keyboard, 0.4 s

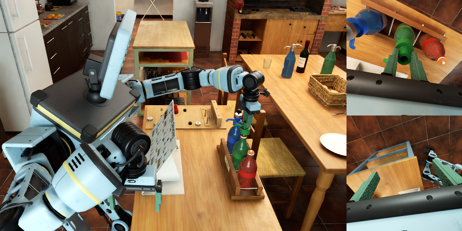R -90 582 522, 0 100 -1, -100 0 3, 110. L 343 660 1073, 1 100 -1, 21 -1 -98, 24. Base. Camera 941, 1 50 86, 100 -2 0

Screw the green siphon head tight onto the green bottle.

L> a3 f7 s4 q1 x24
